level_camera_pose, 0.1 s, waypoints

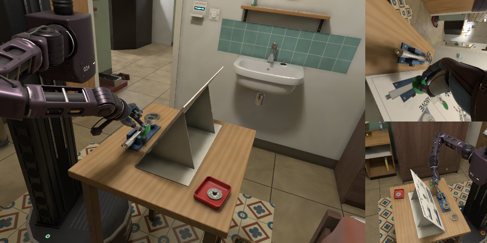R -97 441 702, 72 68 13, -29 12 95, 7, tips 13 28 104, 20 48 105, 5 47 105, -8 35 49, -18 35 44. Base. Camera 1356, 4 50 87, 100 -9 0
R476610426572568513471512595007t500500500i500500500m500500500r500500500l500500500 B500500500

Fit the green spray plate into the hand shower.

R480603440572563527452519586000t500505499i500498500m500497499r500500501
